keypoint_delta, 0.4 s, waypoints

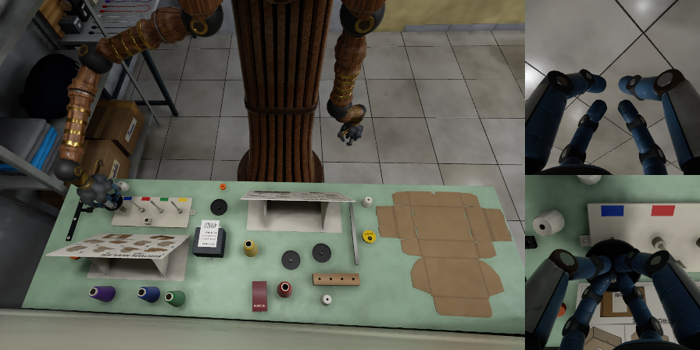R -712 1091 461, 0 100 0, 67 0 -74, 12, tips 0 -16 177, 16 -1 177, 1 16 177, -15 -1 177. L 487 1550 1059, 0 100 0, -100 0 6, 30, tips 0 24 178, 25 0 179, 0 -25 179, -25 0 179. Base. Camera 1975, -4 89 46, 100 5 0

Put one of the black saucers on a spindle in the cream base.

R501557499507500492491500509t501522486i466497474m501474483r529500480 L500500500496500500505500500t500501500i500500500r500500500 B500500500
